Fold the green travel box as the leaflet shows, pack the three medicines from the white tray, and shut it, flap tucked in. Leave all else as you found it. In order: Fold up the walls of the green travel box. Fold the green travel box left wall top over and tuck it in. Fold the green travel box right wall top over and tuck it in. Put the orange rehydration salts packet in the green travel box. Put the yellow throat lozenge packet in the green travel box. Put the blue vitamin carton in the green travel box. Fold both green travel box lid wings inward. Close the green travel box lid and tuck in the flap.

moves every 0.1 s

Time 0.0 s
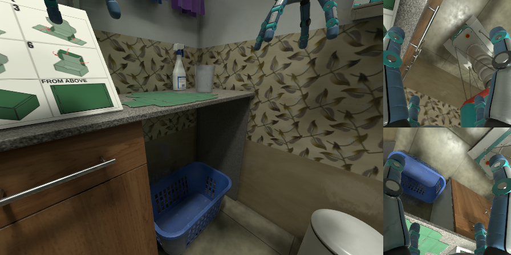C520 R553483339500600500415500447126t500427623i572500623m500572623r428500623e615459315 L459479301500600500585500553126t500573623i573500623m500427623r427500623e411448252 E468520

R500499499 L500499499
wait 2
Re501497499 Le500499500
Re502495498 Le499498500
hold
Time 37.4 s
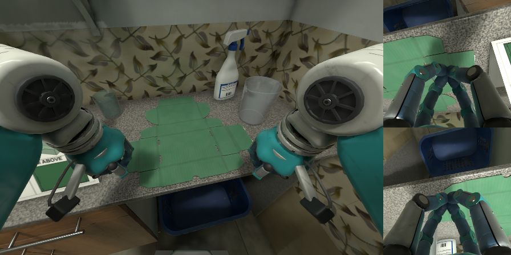C544 R538569289501598521430486570000t500493623i508500622m500507623r492500622e566547217 L463569290501598520429515431000t500507622i508500623m500493622r492500623e435547221 E500545

B505514536
Rr505500498 B503516524
Ri495500498 B500517512
R501499499 L501499500
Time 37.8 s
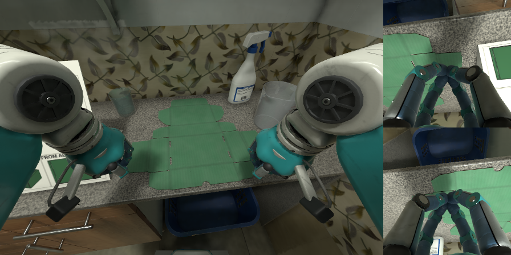C544 R538569289501598521430486570000t500493623i508500622m500507623r492500622e565547219 L463569290501598520429515431000t500506622i508500623m500493622r492500623e435547220 E500545

R501498498 L500499499
hold
hold
R499499500 L500499500
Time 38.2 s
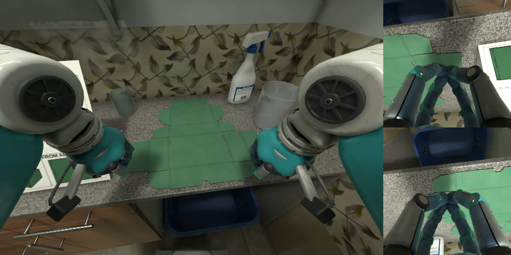C544 R538569289501598521430486570000t500493623i508500622m500507623r492500622e566547219 L463569291501598521429515431000t500506622i508500623m500493622r492500623e435547221 E500545

hold
hold
hold
hold
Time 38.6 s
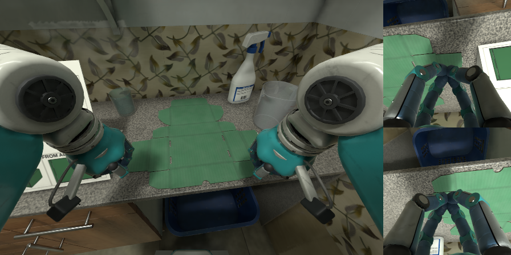C544 R538569289501598521430485570000t500493623i508500622m500507623r492500622e565547219 L463569290501598521429515431000t500506622i508500623m500493622r492500623e435547221 E500545

R503503519499499499500 L498503518499498500500 B500500500
R506506538498498497500 L496508536498497501500
R506508548498498496500 L495510545497496501500
R507508547498498496500 L495510543497496501500
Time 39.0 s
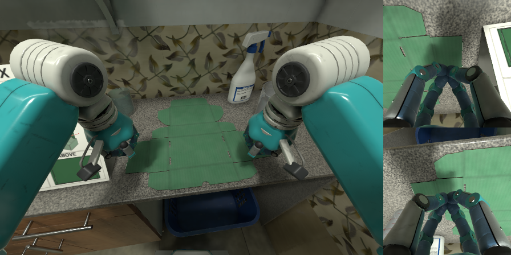C545 R540572305505598518428491568000t500493623i508500622m500507623r492500622e566546231 L462573305498599517432511428000t500506622i508500623m500493622r492500623e436546231 E500545

R507507543498497497500 L495508540498496501500
R507506543499497497500 L495508540498496501500
R506507544499498497500 L495509542497496501500
R506507545498498497500 L495509542497496501500
